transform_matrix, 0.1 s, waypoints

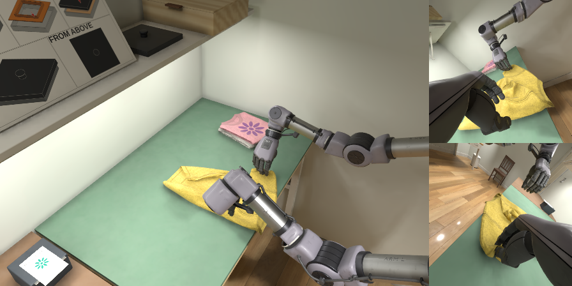R 633 -204 23, 0 2 -100, 0 100 2, 0, tips 15 46 121, 21 58 126, 5 56 125, -11 51 122, -29 52 110. L 621 95 111, 5 -16 -99, -29 94 -17, 36, tips 15 -21 124, 23 -72 125, 5 -72 125, -13 -73 122, -34 -74 109. Base. Camera 290 764 938, 41 -68 -61, -85 -52 1
right matrix: -1.000 -0.005 0.000 0.633 -0.005 1.000 0.017 -0.204 0.000 0.017 -1.000 0.023; gripper: 0.000; thumb: 0.015 0.046 0.121; index: 0.021 0.058 0.126; middle: 0.005 0.056 0.125; ring: -0.011 0.051 0.122; little: -0.029 0.052 0.110
left matrix: -0.956 -0.289 0.049 0.621 -0.293 0.942 -0.163 0.095 0.000 -0.170 -0.985 0.111; gripper: 0.036; thumb: 0.015 -0.021 0.124; index: 0.023 -0.072 0.125; middle: 0.005 -0.072 0.125; ring: -0.013 -0.073 0.122; little: -0.034 -0.074 0.109
base: 0.000 0.000 0.000

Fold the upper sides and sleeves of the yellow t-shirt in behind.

right matrix: -1.000 -0.005 0.000 0.633 -0.005 1.000 0.018 -0.204 0.000 0.018 -1.000 0.024; thumb: 0.018 0.066 0.111; index: 0.020 0.043 0.119; middle: 0.005 0.049 0.122
left matrix: -0.970 -0.240 0.045 0.627 -0.244 0.958 -0.154 0.066 -0.006 -0.160 -0.987 0.104; gripper: 0.039; thumb: 0.015 -0.020 0.124; index: 0.023 -0.074 0.125; middle: 0.005 -0.073 0.125; ring: -0.013 -0.074 0.122; little: -0.034 -0.075 0.109
